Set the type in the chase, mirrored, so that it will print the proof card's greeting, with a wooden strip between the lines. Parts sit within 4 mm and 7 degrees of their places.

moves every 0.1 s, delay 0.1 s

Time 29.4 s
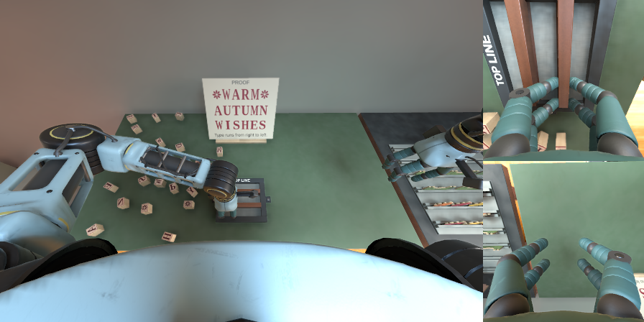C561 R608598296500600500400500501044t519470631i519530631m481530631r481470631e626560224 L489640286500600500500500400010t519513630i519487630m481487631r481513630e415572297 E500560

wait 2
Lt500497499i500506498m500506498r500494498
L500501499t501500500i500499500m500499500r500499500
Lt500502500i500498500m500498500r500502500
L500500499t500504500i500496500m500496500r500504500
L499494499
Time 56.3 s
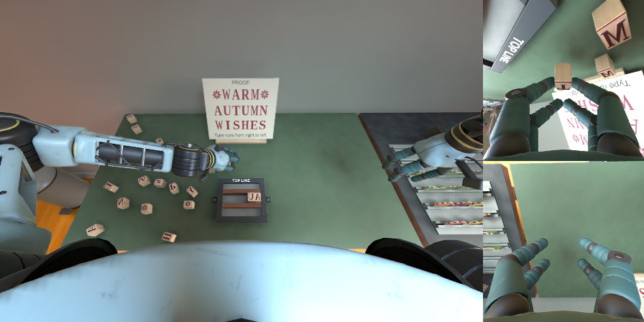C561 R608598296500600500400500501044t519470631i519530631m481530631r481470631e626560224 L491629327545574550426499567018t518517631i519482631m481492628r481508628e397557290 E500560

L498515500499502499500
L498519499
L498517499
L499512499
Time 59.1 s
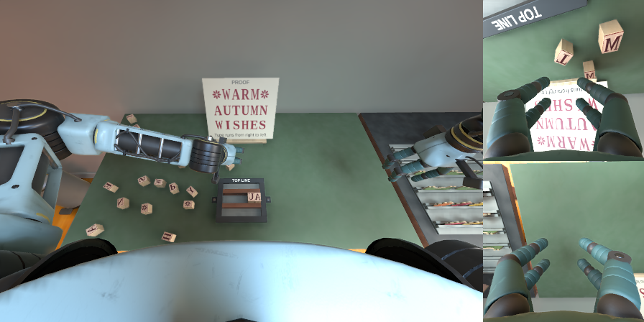C561 R608598296500600500400500501044t519470631i519530631m481530631r481470631e625560224 L489623329512582556402502519038t518527631i519473631m481472631r481528631e407557297 E500560

L496500500489443499500
L496503499489446497500
L495506498490450496500
L496511497492458496500
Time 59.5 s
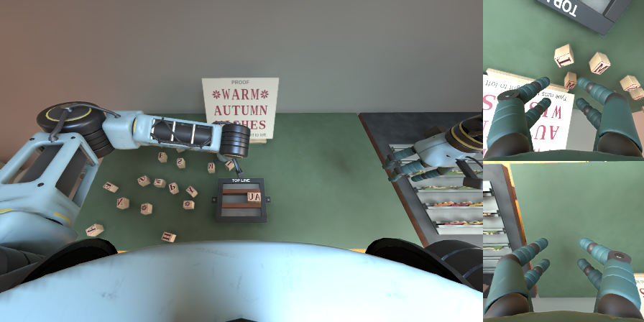C561 R608598296500600500400500501044t519470631i519530631m481530631r481470631e625560224 L487624329481589541410501456038t518527631i519472631m481472631r481528631e421563302 E500560

L496514497494468497500
L498511498497480498500
L498506499
hold
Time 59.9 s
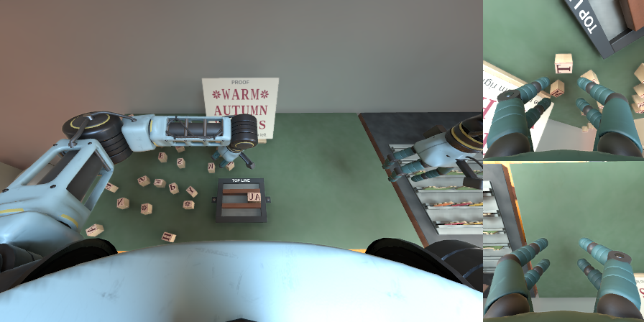C561 R608597296500600500400500501044t519470631i519530631m481530631r481470631e625560223 L486628328471592526432500427038t518527631i519472631m481472631r481528631e427569302 E500560

hold
hold
L500508499e501500500
L500516499
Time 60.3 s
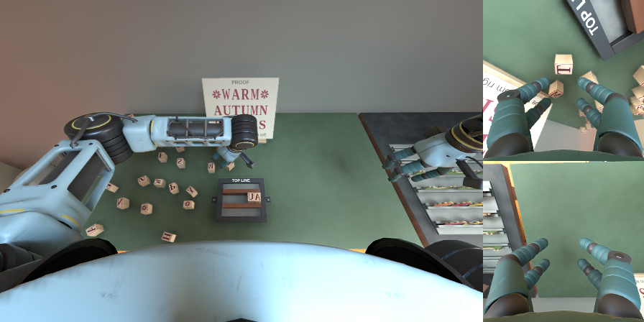C561 R608598296500600500400500501044t519470631i519530631m481530631r481470631e625560223 L486628328471592526433500426038t518527631i519472631m481472631r481528631e427569302 E500560

L500519499
L499517499
L499512498
L499507498t500495500i500505500m500505500r500495500
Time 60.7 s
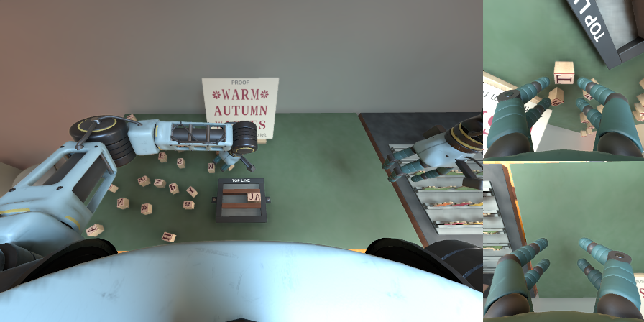C561 R608598296500600500400500501044t519470631i519530631m481530631r481470631e625560223 L486634328471592526433500426038t518527631i519472631m481472631r481528631e428571302 E500560

Lr500491500
Lr500496500
Lt500495500i500505500m500504500r500496500
Li500505500m500504500r500497500
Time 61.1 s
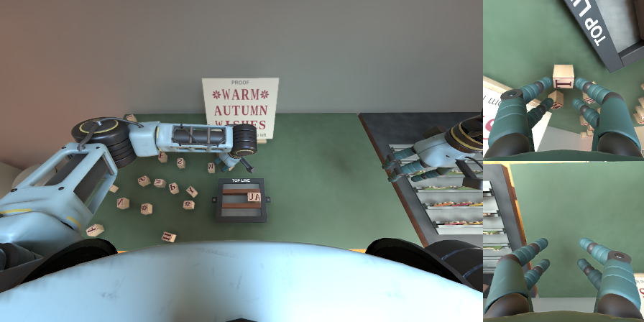C561 R608598296500600500400500501044t519470631i519530631m481530631r481470631e625560223 L487636328471592526433500426028t518522631i519477631m481477631r481522631e428572301 E500560

Lt500499500m500504500
Lt500498499
Lt500495498i500509497m500506498r500494498
L499499500i500508497
L499492500t500494498i500509497m500506498r500494498
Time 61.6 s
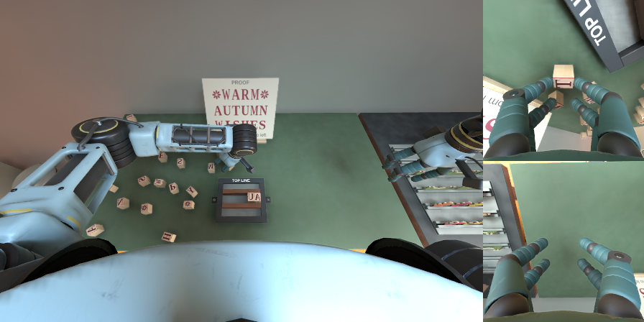C561 R608598296500600500400500501044t519470631i519530631m481530631r481470631e625560223 L487636328471592526433500426026t518521631i519479631m481482630r481517630e428572301 E500560

L499484499t500494499
L499474499
L500468496500499500500m500501500e498486504
L504468486500493500500e505480507
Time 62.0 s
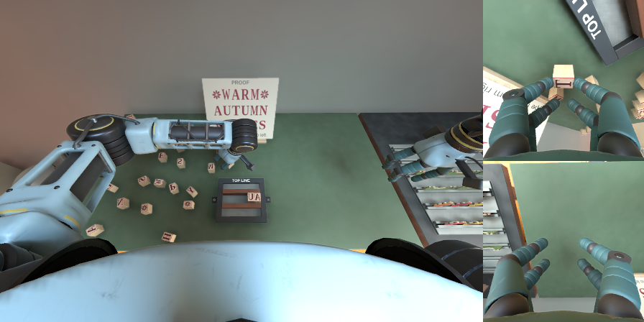C561 R608598296500600500400500501044t519470631i519530631m481530631r481470631e625560223 L486630328471592526433500426025t518521631i519479631m481487629r481513629e427570302 E500560

L509472472500484500500e514476509
L515479455500474500500e525473510
L520486442500466500500e535472509
L522495433499461500500e541471507
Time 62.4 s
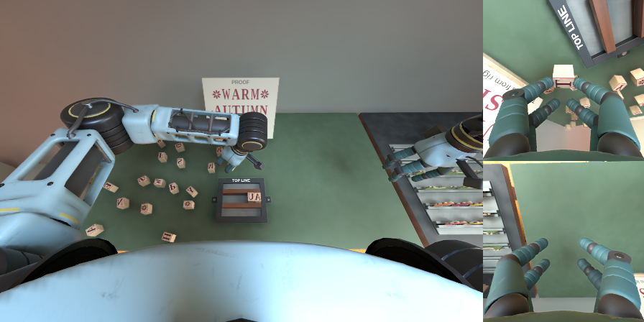C561 R608597296500600500400500501044t519470631i519530631m481530631r481470631e625560223 L490621318467592521449501414025t518520631i519479631m481487629r481513629e431563304 E500560

L522502432499460500500e543471504
Re500502501 L518510441499465500500e537479502
L514514455499473500500e526492500
L508512472499483500500
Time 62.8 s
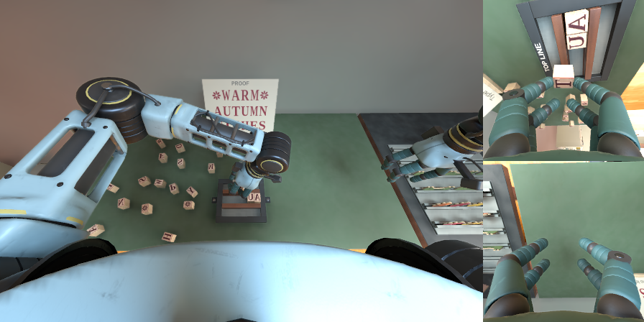C561 R608598296500600500400500501044t519470631i519530631m481530631r481470631e625560224 L497623297461592505488501401025t518520631i519479631m481487629r481513629e444554306 E500560

hold
hold
hold
hold
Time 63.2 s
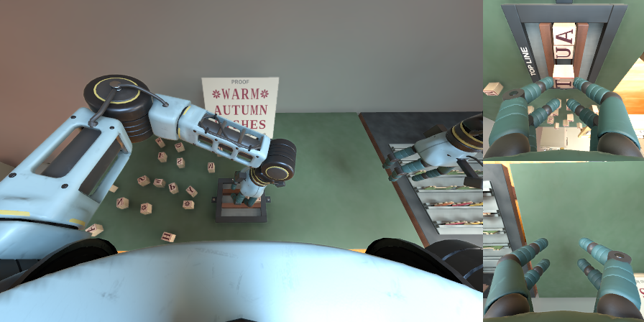C561 R608597296500600500400500501044t519470631i519530631m481530631r481470631e625560224 L498624292461592501499500400025t518520631i519479631m481487629r481513629e448553306 E500560

hold
L500506499500499500500
L500513499
L500516499
L500515499
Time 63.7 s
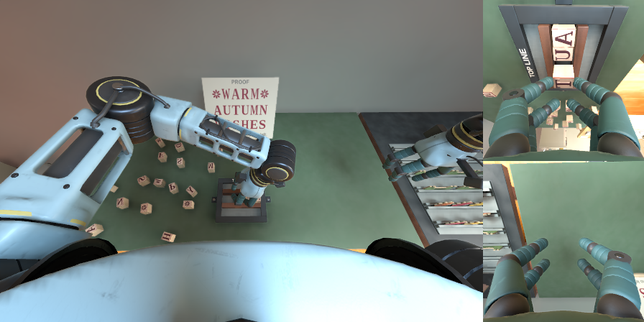C561 R608597296500600500400500501044t519470631i519530631m481530631r481470631e625560224 L499626291461592500500500400025t518520631i519479631m481487629r481513629e448554306 E500560

L501514499500500500500
L501512499
L501511499
L501509499
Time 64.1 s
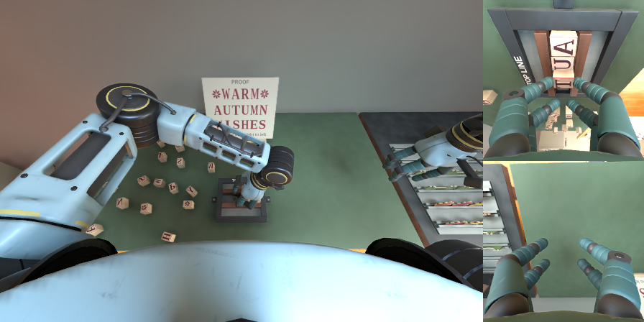C561 R608597296500600500400500501044t519470631i519530631m481530631r481470631e625560224 L499631291460592500500500400025t518520631i519479631m481487629r481513629e449557305 E500560

L501506499
L500504499
hold
hold
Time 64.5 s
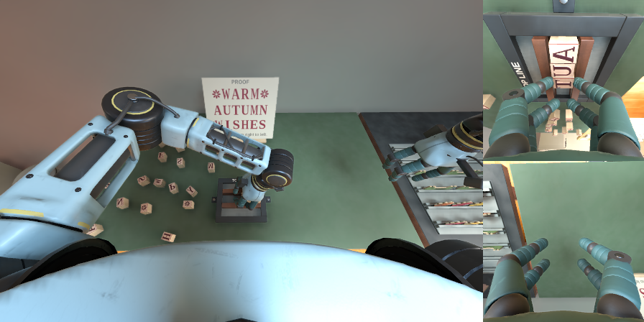C561 R608597296500600500400500501044t519470631i519530631m481530631r481470631e625560224 L500633291461592500500500400025t518520631i519479631m481487629r481513629e450558305 E500560

hold
Lt500497499i500504499
Lt500501500i500501500
Lt500502500i500498500m500498500r500502500
Lt500503500i500497500m500496500r500504500
Li500497500
hold
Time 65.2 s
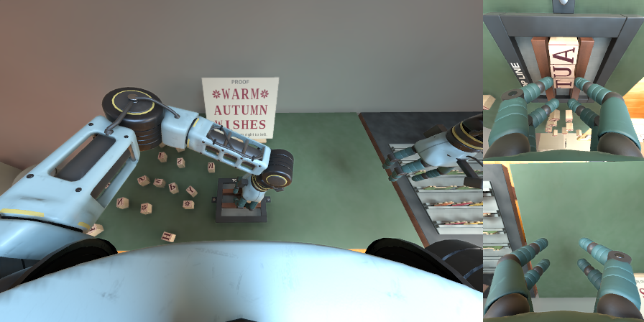C561 R608597296500600500400500501044t519470631i519530631m481530631r481470631e625560224 L500634291461592500500500400029t518523631i519477631m481485629r481515629e450558305 E500560

L499497500i500497500
L499492500
L499485499i500500501m500497501r500503501
L499479499i500501500m500495502r500505502
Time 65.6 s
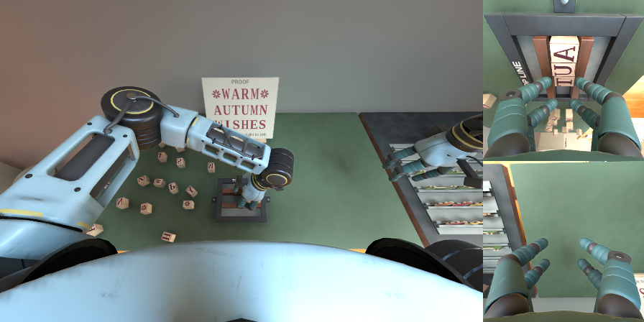C561 R608597296500600500400500501044t519470631i519530631m481530631r481470631e625560224 L500632292461592500500500400033t518524631i519475631m481483629r481517629e450558305 E500560

L492477502500501500500t500504500i500497500m500491502r500510502
L479480509500503500500i500497500m500492502
L463485517500506500500m500494501
L448491525500508501500m500496500r500504501e451481501
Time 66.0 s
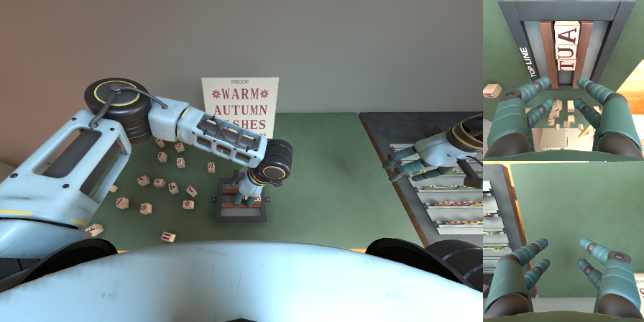C561 R607597296500600500400500501044t519470631i519530631m481530631r481470631e625560224 L496625293461592501498500400038t518527631i519473631m481475631r481525631e446554306 E500560

L437494530500510501500
L430497532500511501500
L427498534500512500500
L426499534500512500500
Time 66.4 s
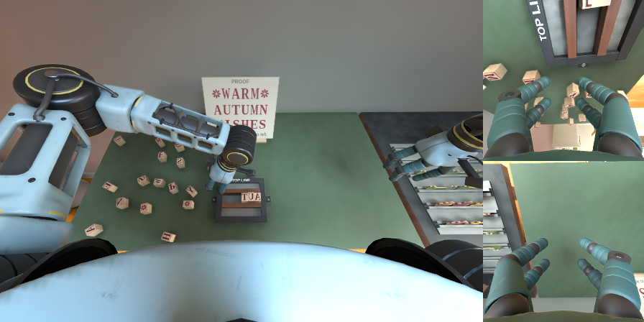C561 R608597296500600500400500501044t519470631i519530631m481530631r481470631e625560224 L476623304461592505486500401039t518528631i519473631m481473631r481528631e427548305 E500560

L425499535500512501500e437488471
L425500535501512501500e441488466
L425500535501512501500e445489462
L425500534501513501500
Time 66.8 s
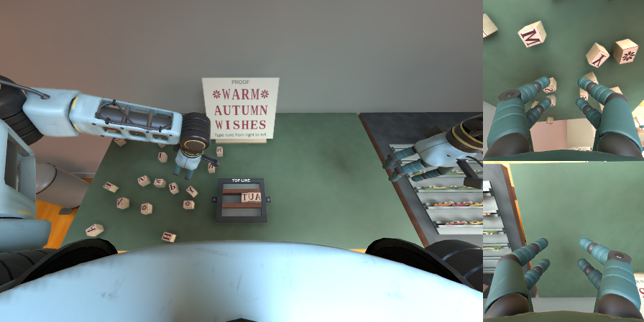C561 R608597296500600500400500501044t519470631i519530631m481530631r481470631e626560224 L451624316463592510473500404039t518528631i519473631m481472631r481528631e405544296 E500560

L425500535500513501500
L425500535500513501500
L424500535500512501500
L424499535501512501500
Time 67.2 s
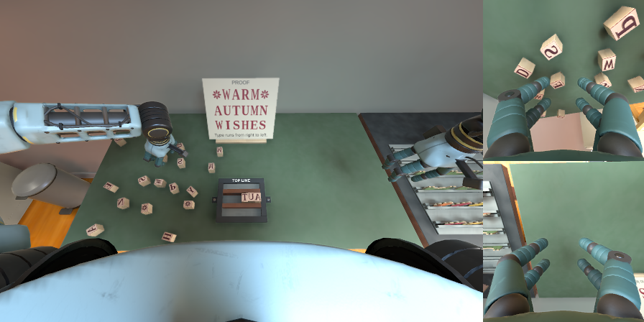C561 R608598296500600500400500501044t519470631i519530631m481530631r481470631e626560224 L427624329465592515459500409039t518528631i519473631m481472631r481528631e389544282 E500560

L424499535501512501500
L424500535501512501500
L424500536501512501500
L424500536501513501500
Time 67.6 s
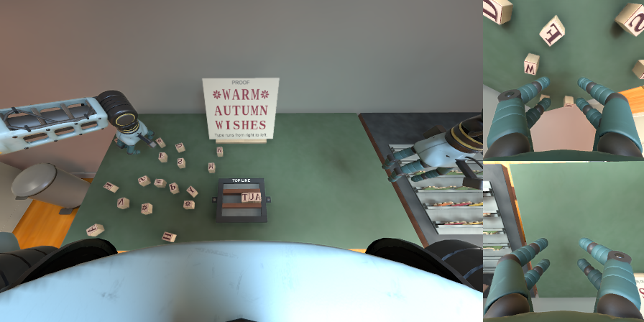C561 R608598296500600500400500501044t519470631i519530631m481530631r481470631e626560224 L402624341468592520447500415039t518528631i519473631m481472631r481528631e381546271 E500560

L426501535501512501500
L430503533501512501500
L438507528501510501500
L449511523501508501500
